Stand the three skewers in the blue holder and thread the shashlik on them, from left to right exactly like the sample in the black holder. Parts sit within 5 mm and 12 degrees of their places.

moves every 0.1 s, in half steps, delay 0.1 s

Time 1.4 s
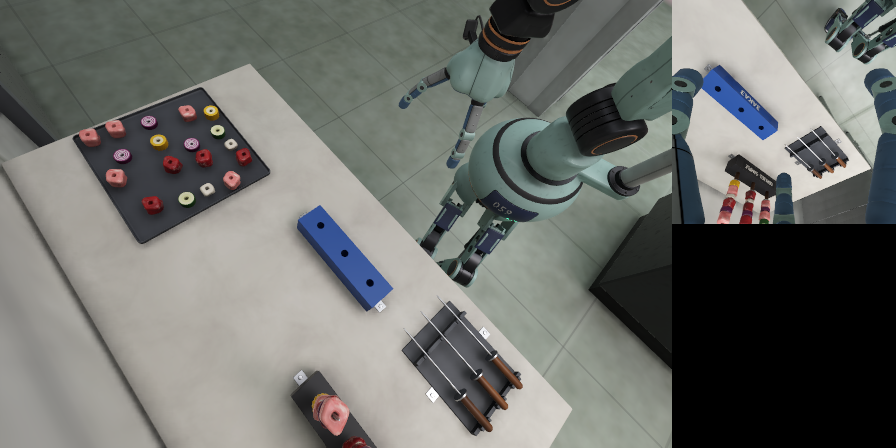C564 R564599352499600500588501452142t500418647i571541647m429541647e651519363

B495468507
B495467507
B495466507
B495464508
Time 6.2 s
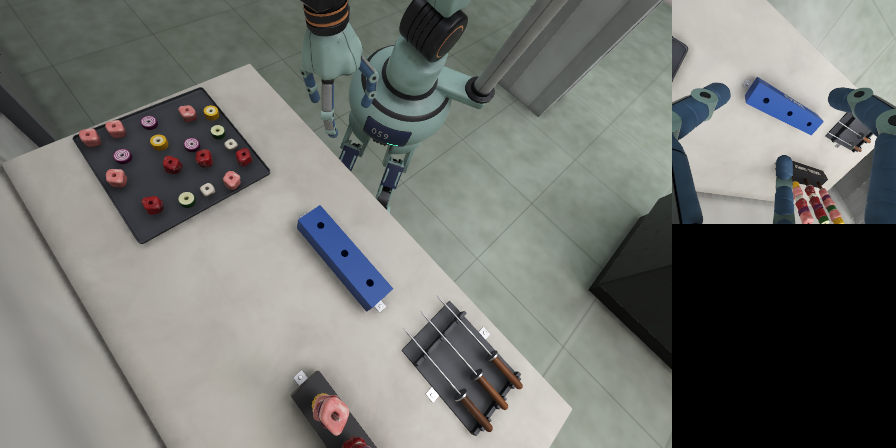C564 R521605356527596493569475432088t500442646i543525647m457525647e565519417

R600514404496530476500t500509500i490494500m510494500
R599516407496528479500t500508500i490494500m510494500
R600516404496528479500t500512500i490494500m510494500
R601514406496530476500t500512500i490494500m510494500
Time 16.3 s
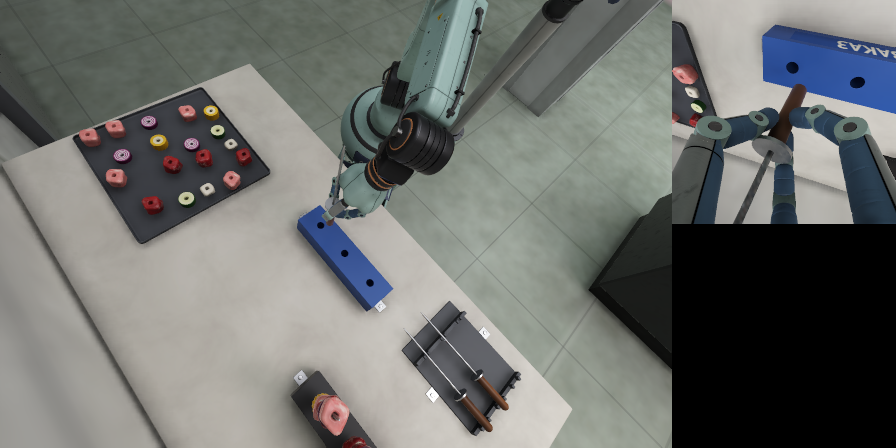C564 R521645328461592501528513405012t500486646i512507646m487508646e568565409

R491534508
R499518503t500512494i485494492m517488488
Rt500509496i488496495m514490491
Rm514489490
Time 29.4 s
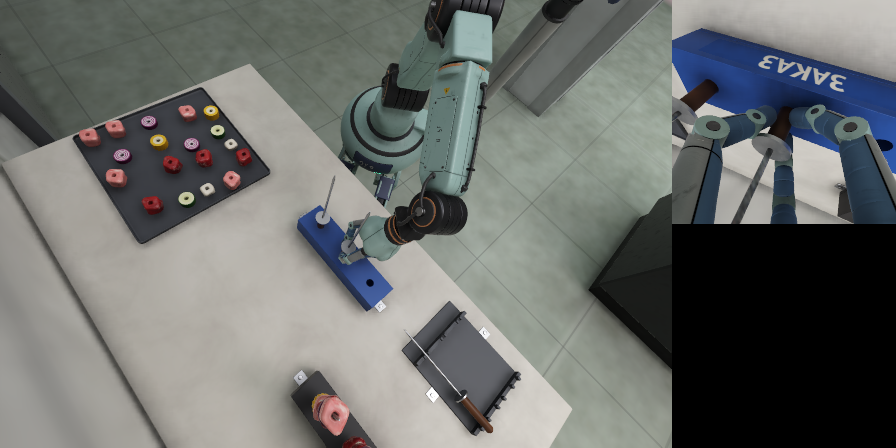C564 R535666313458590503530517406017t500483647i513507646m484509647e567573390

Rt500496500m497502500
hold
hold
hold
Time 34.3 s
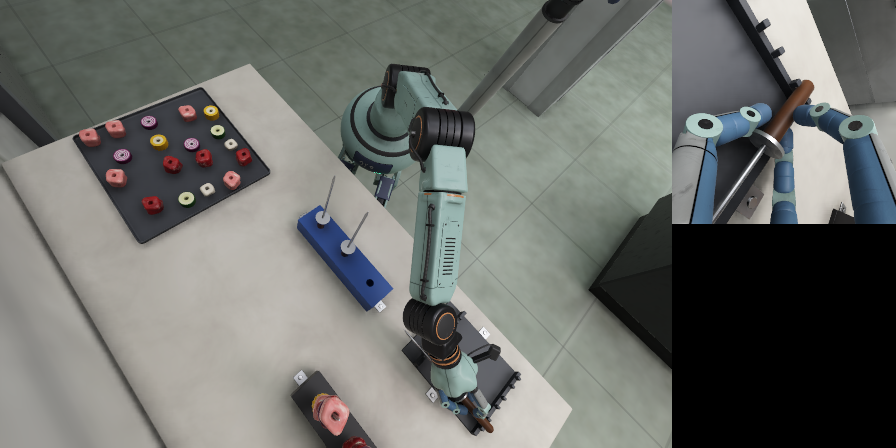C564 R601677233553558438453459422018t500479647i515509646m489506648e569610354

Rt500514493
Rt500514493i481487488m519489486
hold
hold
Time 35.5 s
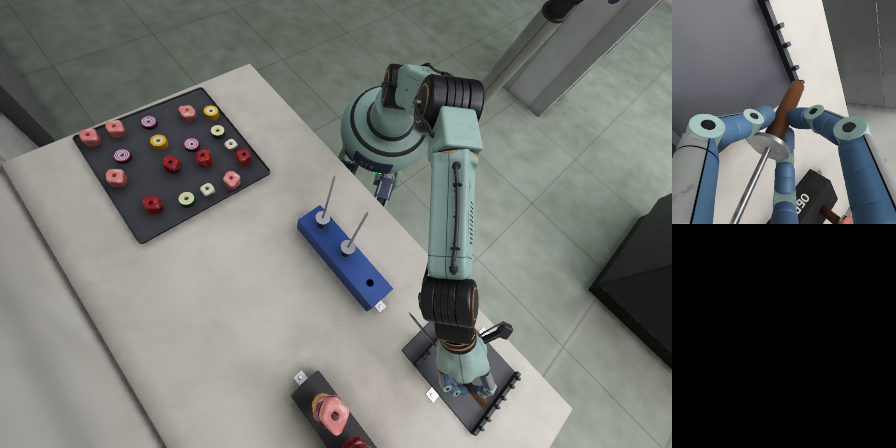C564 R591659246543576451472460413012t500482645i511506645m491506646e568597362

R441472573526482545500
R442472575526482545500
R442470575526480545500
R442472575527480544500
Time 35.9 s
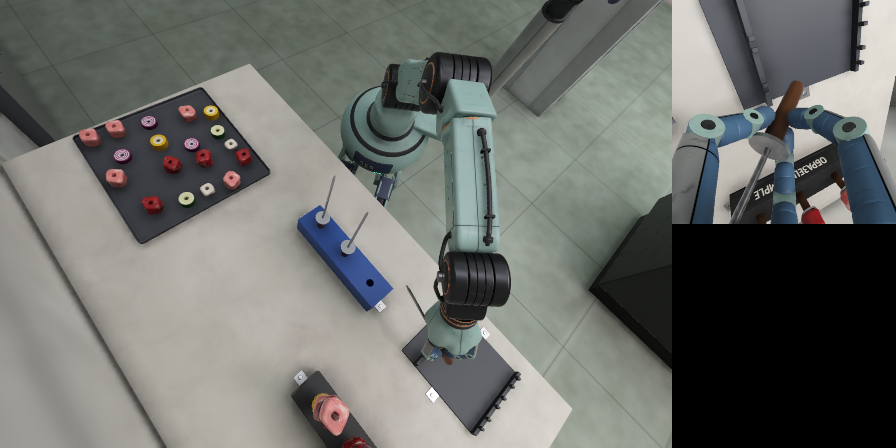C564 R577653262519594471496471404012t500482645i511506645m490506646e569591368

R442474575527480544500
R443474574526480545500i483492490m517486488
R445474575526480545500
R445478575527480544500
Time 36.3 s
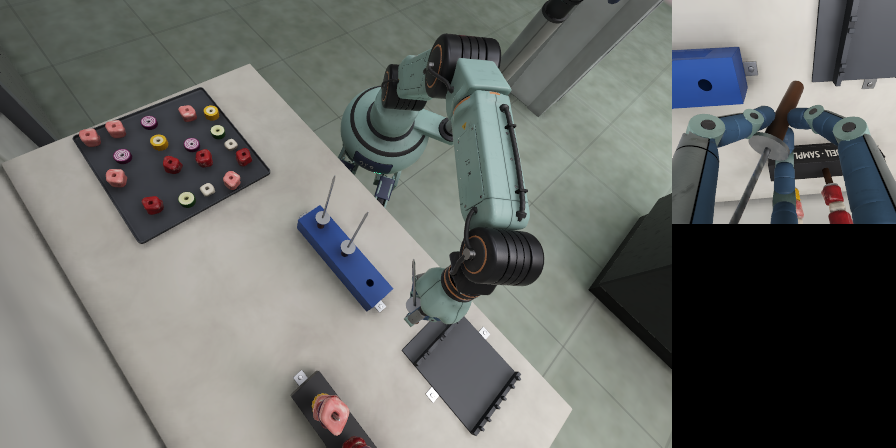C564 R563647278491599488516490402012t500482645i511506645m490506646e570585373

R447494569525482541500
R453514560522484536500
R472532538513490523500i484492490m517485487
R488540518507496510500
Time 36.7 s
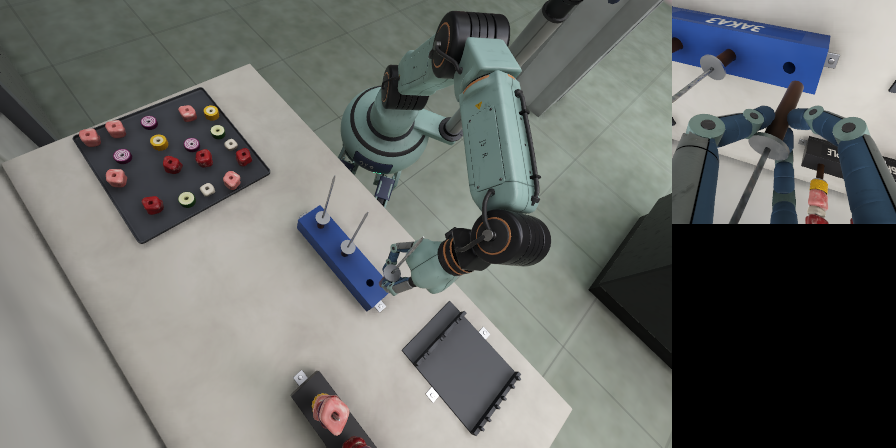C564 R551646293462593501529513405012t500482645i511506645m490506646e572580379

R497528507
R501510502501500502500
hold
hold
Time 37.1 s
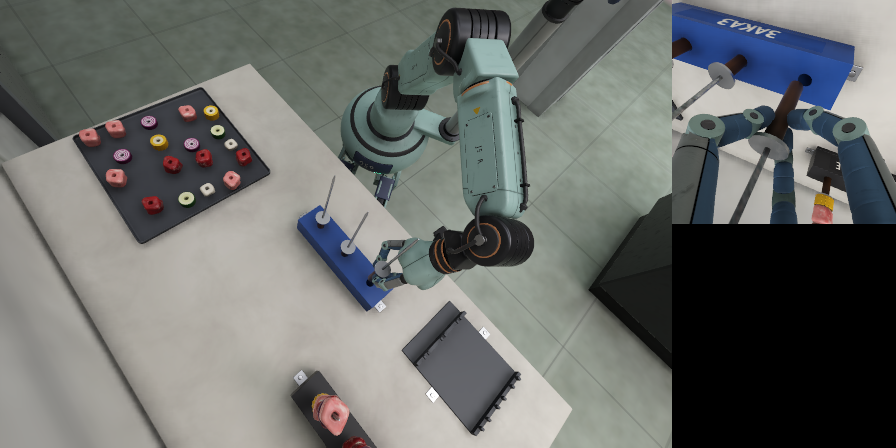C564 R549651296458591503529517406011t500482646i510506645m490505646e572580379

R501514497497500499500
R501528494494500499500
R502532496
R502530499
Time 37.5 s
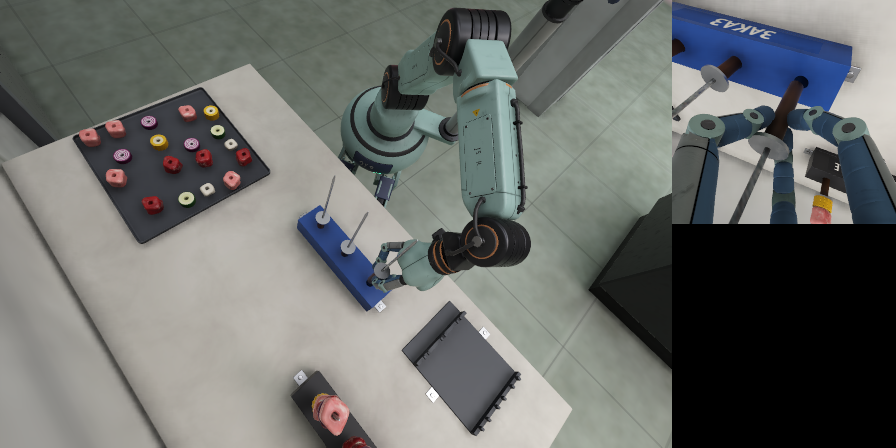C564 R549654295458591501530515406011t500482646i510506645m490505646e572580379

R500536500t499514493i485493491m517485486
R500542500
R500538500
R500532500
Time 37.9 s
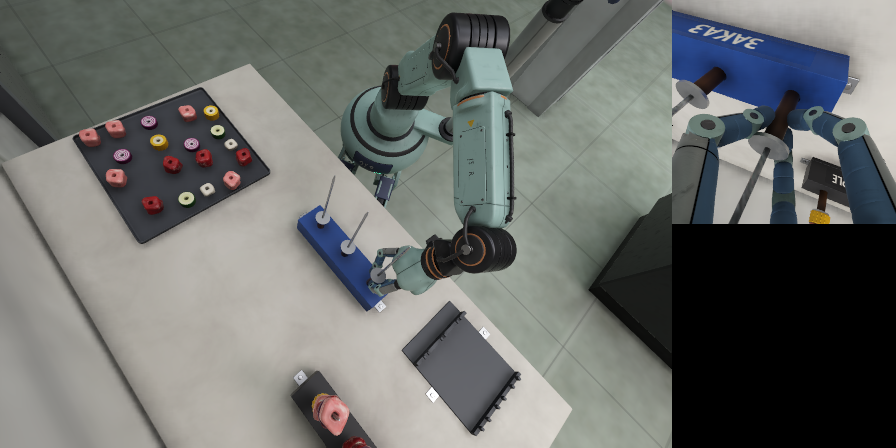C564 R550662295458591501529515406011t500482645i510506645m490505646e572581378

R500518500
Rt499514493i486493491m518484485
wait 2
Rt499507497i493496497m509492494
Rt500501500i500500501m501500500
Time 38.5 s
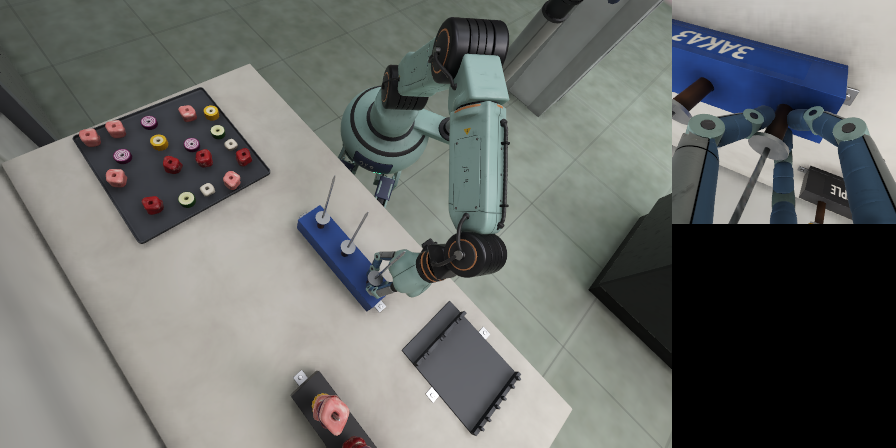C564 R550666295458591501530515406011t500482645i510506645m489505646e572582377

Rt500498500i502501500m498501500
Rt500496500i504502500m496502500
Rt500494500i507504500m491505499
Rt500494500i508504501
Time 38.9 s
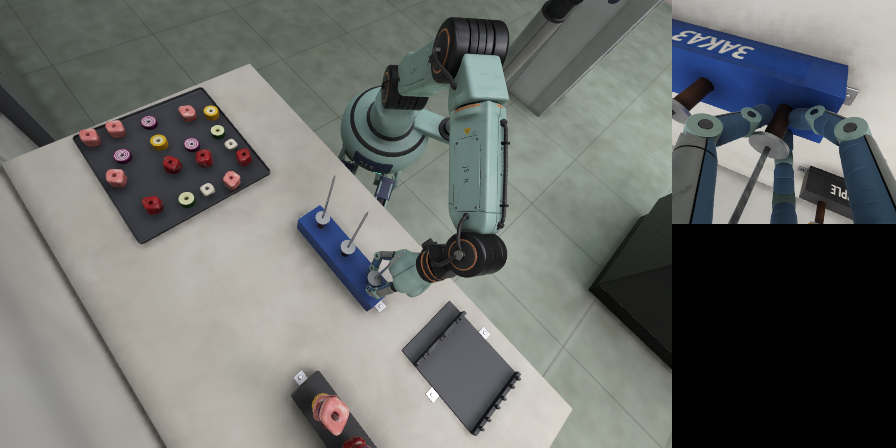C564 R550666295458591501530515406017t500479646i512507645m487507647e572582377

Rt500499500
hold
Ri502501501
Ri502501501
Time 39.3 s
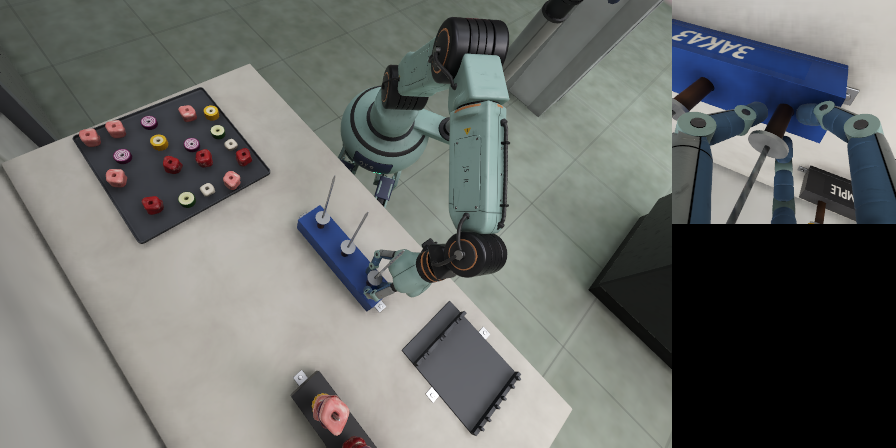C564 R550666295458591501530515406030t500476646i518511646m480511646e572582377

Ri503501501
hold
Rt500500501
R515500497i503502502
R543500496i504502502
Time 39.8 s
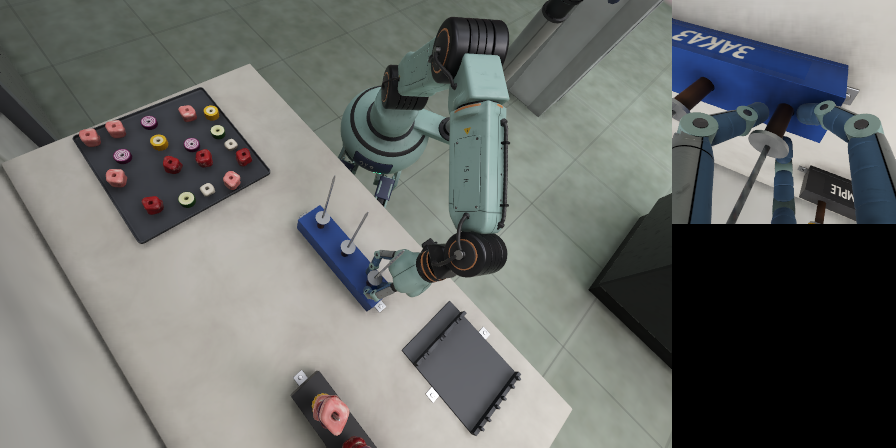C564 R550666295458591501530515406030t500476646i519511646m479512646e572582377

R559490506497504499500
R559470528494514499500
R531466561489526498500i501501500
R487482595483540497500i499499499
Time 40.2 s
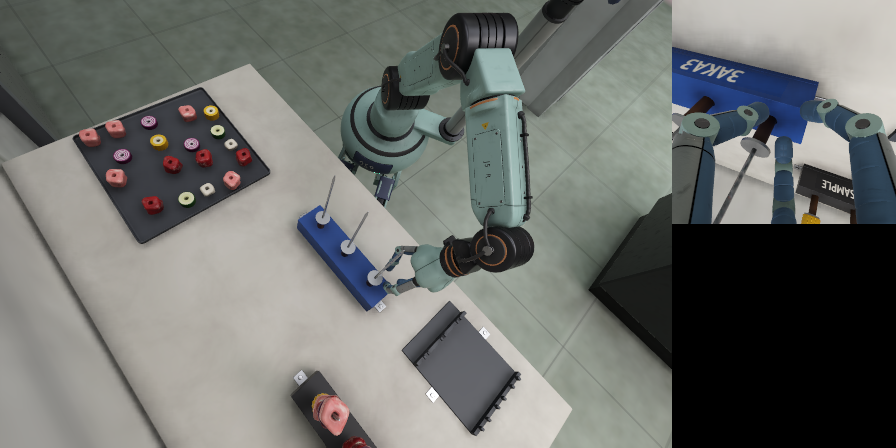C564 R561662299459591501523511403033t500476647i522513648m479512646e575580379

R452502616481548493500i498499499
R442508625481550493500
R444508624481550493500
R445508623482550495500
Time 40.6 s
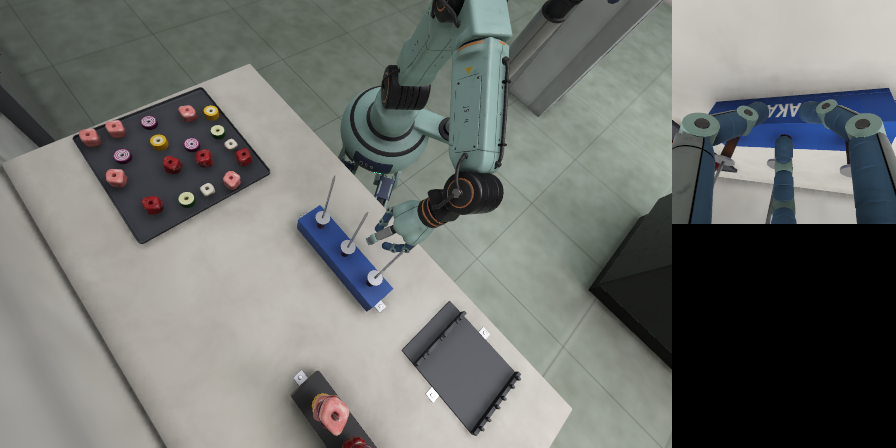C564 R552663324463593501489497401031t500476647i521512647m479512646e570568399

R440508619481550496500
R434508609481550496500
R423506597479552497500
R410506582480552499500
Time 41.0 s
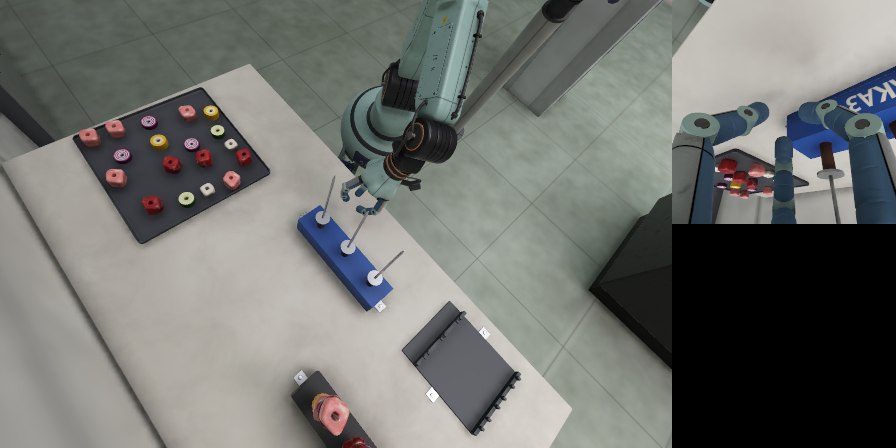C564 R538664348467594499453483414031t500476647i521512647m479512646e570562421

R397504562479550502500
R382502540479548504500
R373502522477546506500
R365500503478544507500
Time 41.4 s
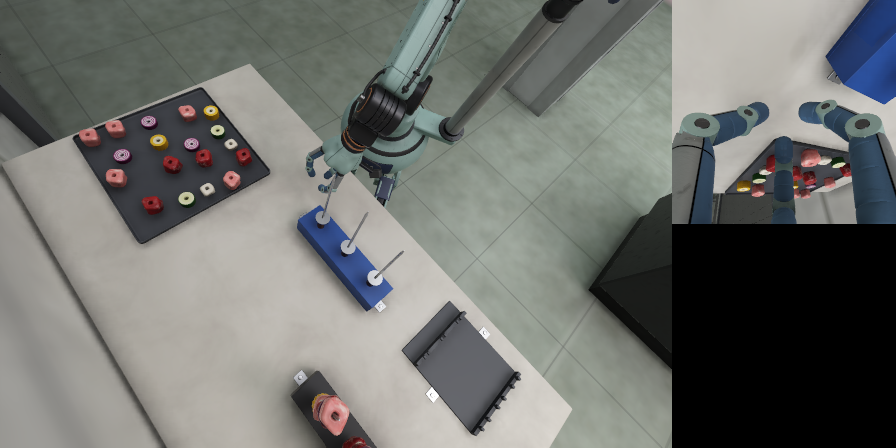C564 R514665360466594496425470441031t500476647i520512647m479512646e575561427

R364498490481542508500
R363500486482540509500
R360500485481540511500
R362498484481540511500
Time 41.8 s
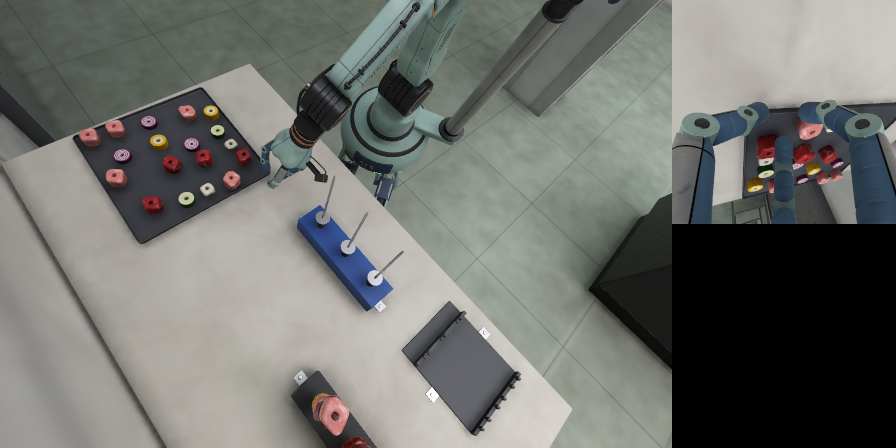C564 R485665359460592494413460472031t500476647i520512647m479512646e568563414

R362498481481540511500
R362500481481540511500
R361500482479540509500
R364500483479540509500
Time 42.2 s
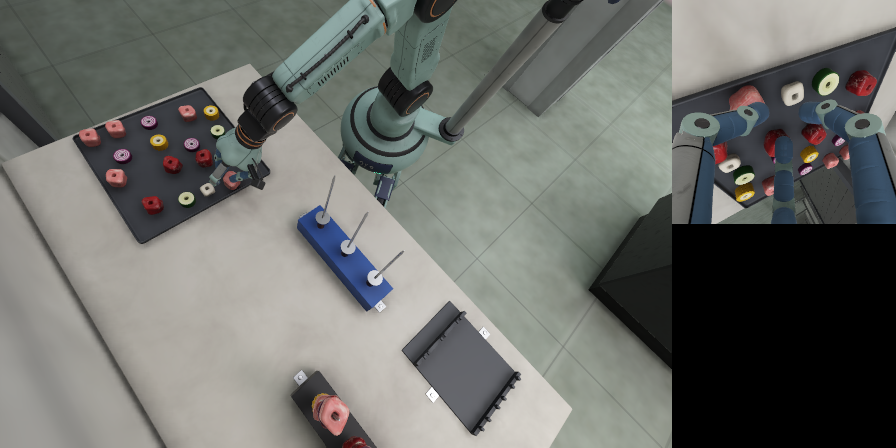C564 R456665356453588494412454506031t500476647i520512647m479512646e552569404

R362500484481540511500
R361502482481540511500
R365502482481538511500
R376502484482534509500
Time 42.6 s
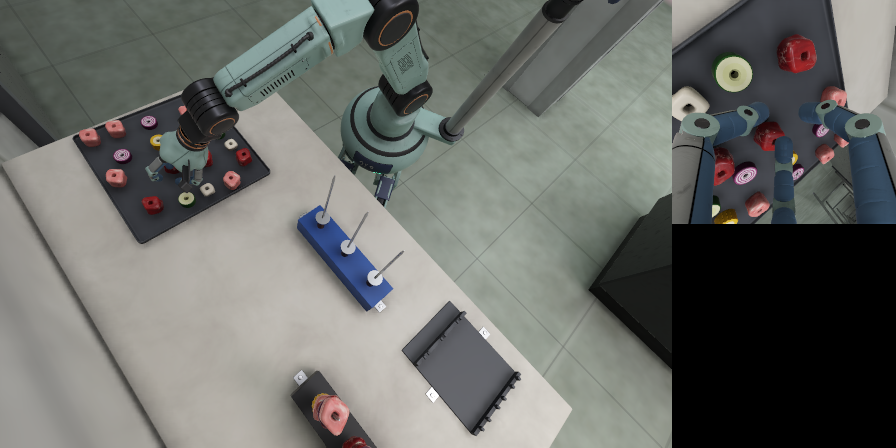C564 R427664353447585496421453539031t500476647i520512647m479512646e534581396

R396500485486530507500
R423502489489522505500
R453502491493512504500
R479502494
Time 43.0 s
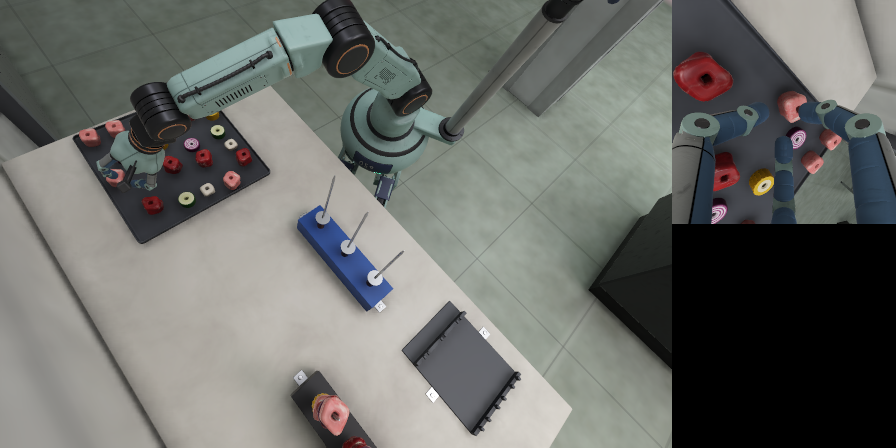C564 R407664351444583499433455559031t500476647i520512647m479512646e518595392

R496500498499500503500
hold
hold
hold
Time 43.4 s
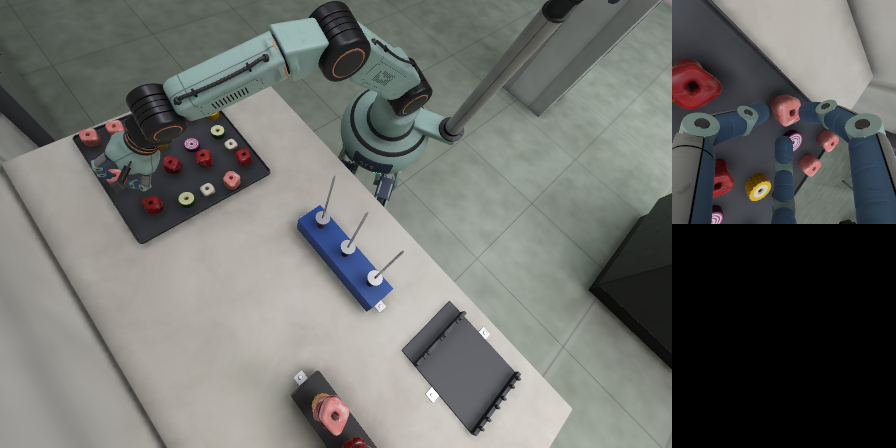C564 R405664350443582499434454559031t500476647i520512647m479512646e517597392

hold
R501500497
hold
R499500498
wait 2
Rt500506501i505503499m494504500
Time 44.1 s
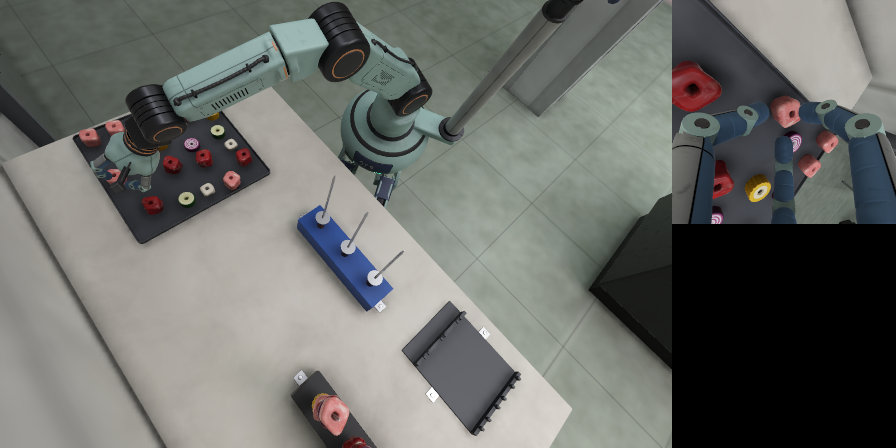C564 R405664350443582499434454559031t500476647i520512647m479512646e517597392

Ri509505502m490506502
Rt500507500i509505502m490506502
Rt500508499i510506502m490506502
Ri508505501m491505501
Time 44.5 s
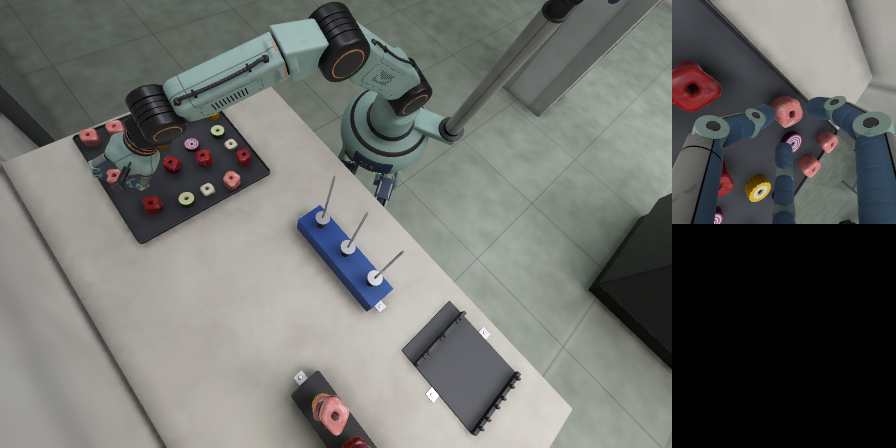C564 R405664350443582499434454559040t500483648i529517648m470517648e517597392

Ri508505500m492505500
Ri507504500m492504500
Ri507504499m493504499
Ri507504499m493504499
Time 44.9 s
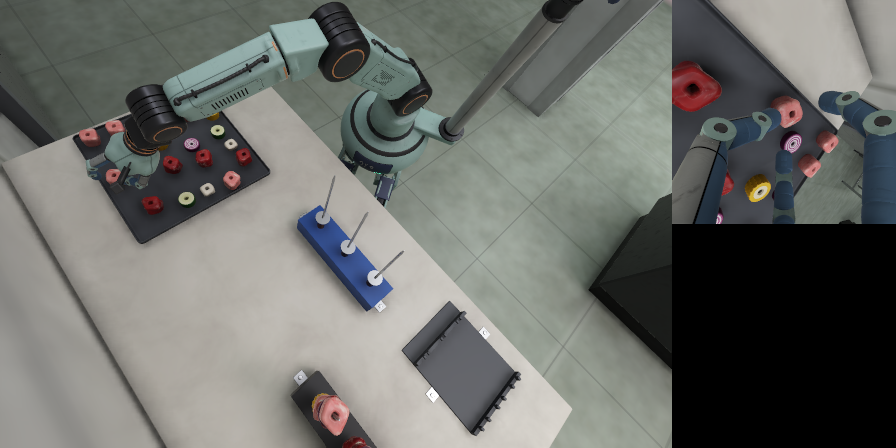C564 R405664350443582499434454559052t500488647i538522649m460523648e517597392

Ri507504499m493504499
Ri508504499m493504499
Ri507504499m495503499
R496502501
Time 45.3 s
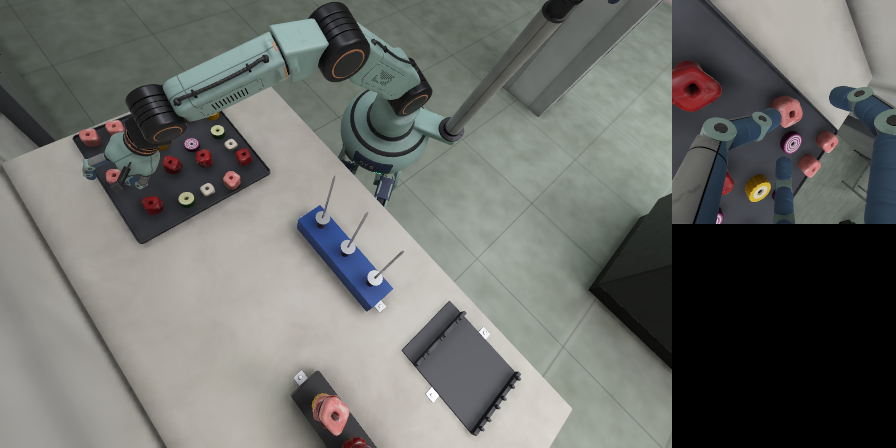C564 R405664350443582499434454559064t500488647i547527647m452528647e517597392

R472508502
R448520506500498500500
R442540507500496500500
R454550507
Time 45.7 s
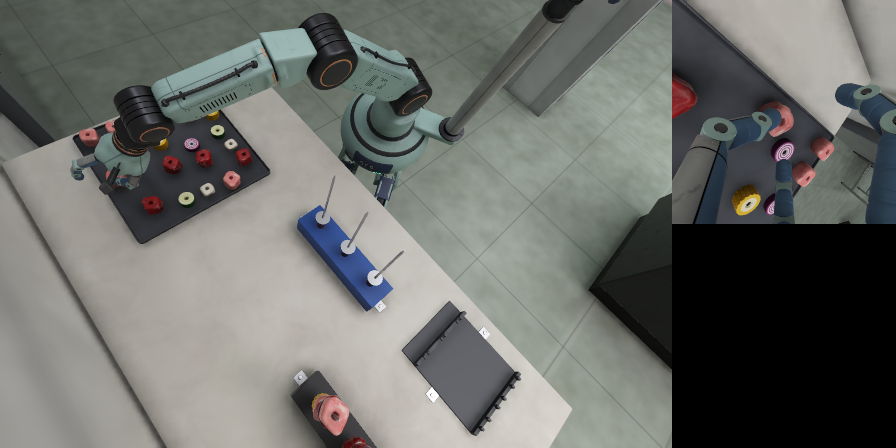C564 R398667351443582498433454559068t500488647i550529647m450529647e512603392

R476548504
R491538501
R500520500
hold
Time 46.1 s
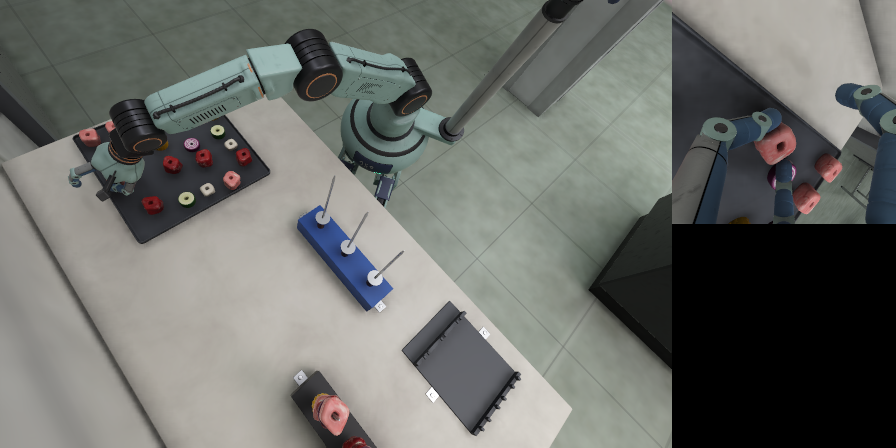C564 R393677351443582498433454558068t500488647i550529647m450529647e506611391

hold
hold
Rt500504500m509495500
Rm510494500
Rm510494500
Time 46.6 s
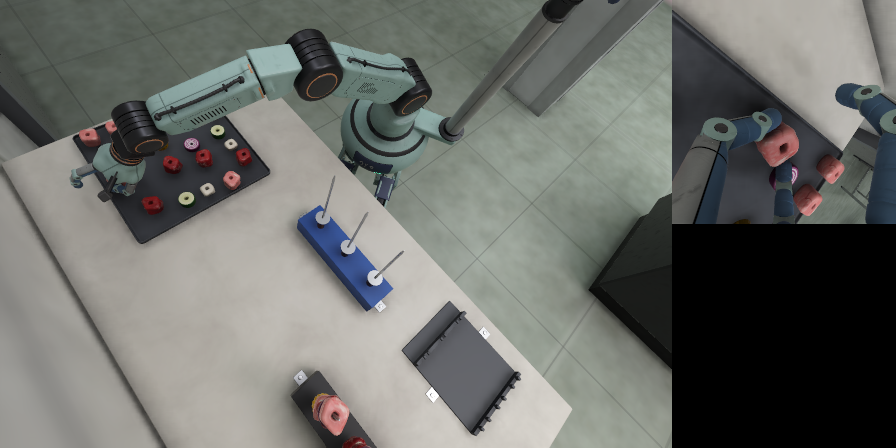C564 R394677351442582498433454558066t500489647i550529647m452528647e506611391

Rt500501500m509495500
Rm509495500
Rt500501499m510495499
Rm510494499
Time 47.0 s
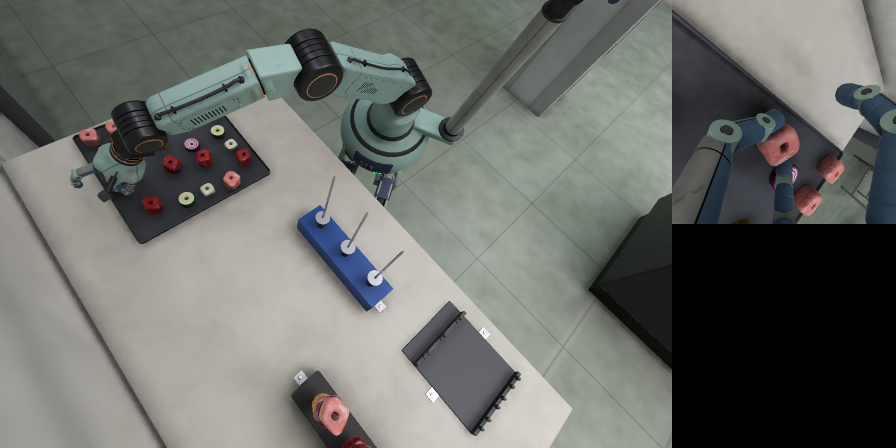C564 R394677351442582498433454558058t500491647i550529647m461523647e506611391

Rt500503498m509494498
Rt500504497
Rt500505497
hold
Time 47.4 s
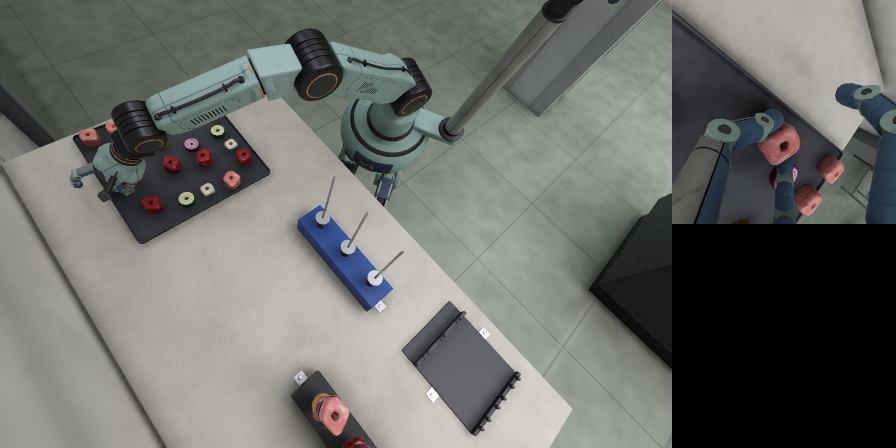C564 R394677351442582498433454558057t500491647i550529647m463522647e506611391

hold
R500472500
R506442498
R533422485499498503500
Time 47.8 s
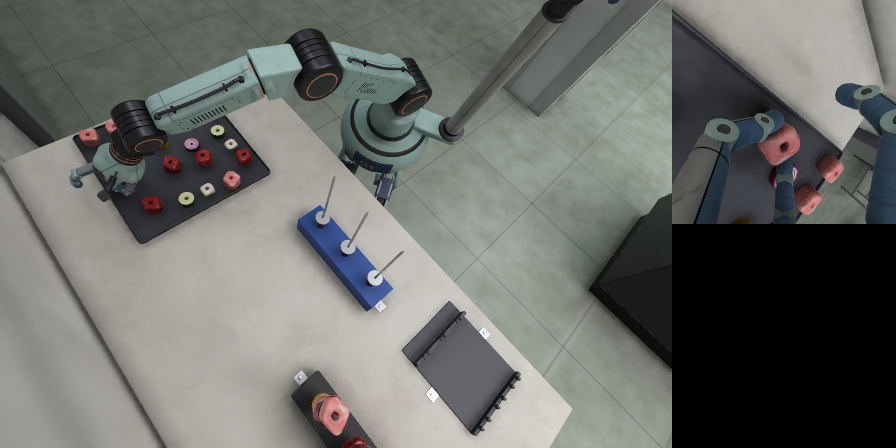C564 R393675351442582498433454558057t500491646i550529647m463522647e507610391

R563418472502496506500
R591422461504496509500
R606432453502498511500
R611440450502496511500
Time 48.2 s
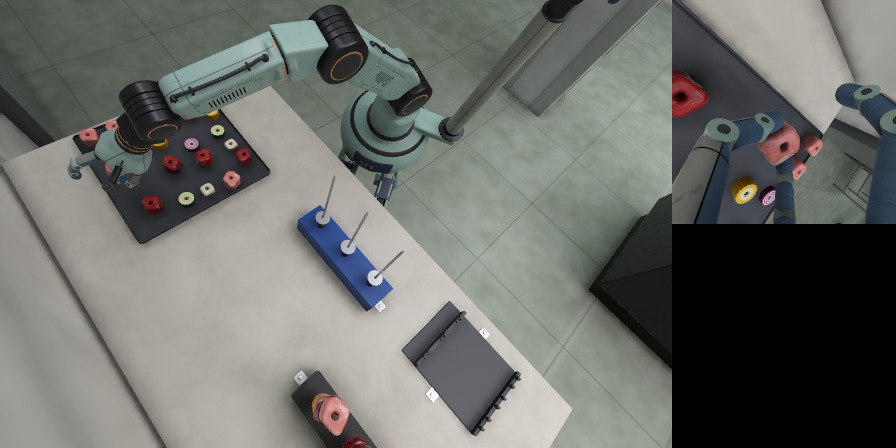C564 R406658346439579497434451556057t500491646i550529647m463522647e519596391

R612442452504496509500
R614440451504496509500
R611440450502496511500
R611440450502496511500
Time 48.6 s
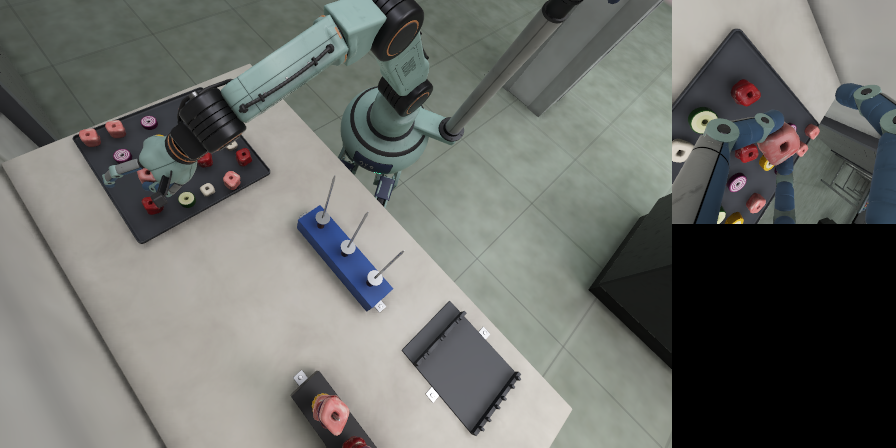C564 R430645335433574496436444553057t500491646i550529647m463522647e538581392

R613440449502496511500
R613442449504494509500
R610444453503492508500
R614444455503490505500
